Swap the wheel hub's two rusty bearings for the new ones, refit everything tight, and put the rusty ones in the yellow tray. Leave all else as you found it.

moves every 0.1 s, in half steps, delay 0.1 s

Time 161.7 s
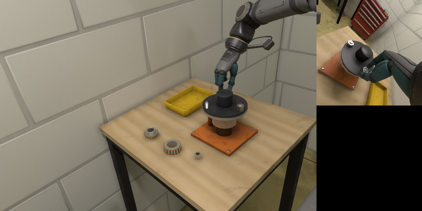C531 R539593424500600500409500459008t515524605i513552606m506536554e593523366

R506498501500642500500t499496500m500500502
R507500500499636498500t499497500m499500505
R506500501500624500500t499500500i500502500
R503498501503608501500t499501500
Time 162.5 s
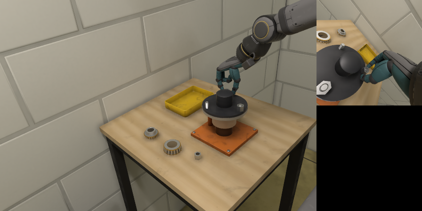C531 R541593423501600499440501580013t513521605i513558606m505536560e604517347

R501498504503582501500t499505500i500493500m500501502
R501496504503556501500t499506500
Ri501492500
R501498502500510500500t500505499i500497499
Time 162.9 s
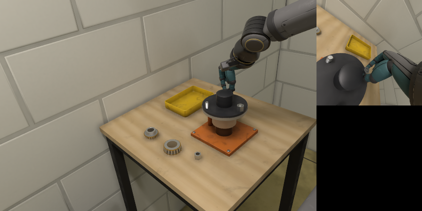C531 R541593423500600500478500598008t512525605i513553606m505536562e602517348

R501500502t501505499i501493498
R501500502500502500500t501511497i502487496m500500498
Rt502516494i503482493m500500497
Rt502517494i503482493
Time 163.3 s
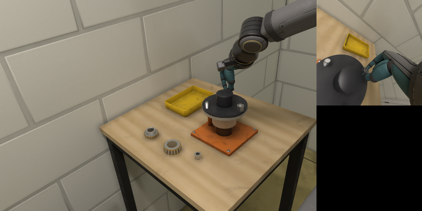C531 R541593423500600500481500598005t513526605i513551606m505537561e602517348

Rt501518494i503482493m500500497
Rt501517494
R498498501500498500500m500500497
R498500501500474500500
R498500501498444501500
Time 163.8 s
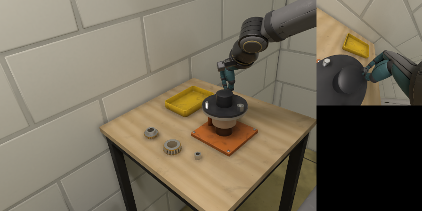C531 R541593423500600500478500598005t513526604i513551606m505537557e602517348

R500500500498422501500t502517494m500500498
R501500502500414500500
R499498503500414500500
R499498503500412500500m500500498
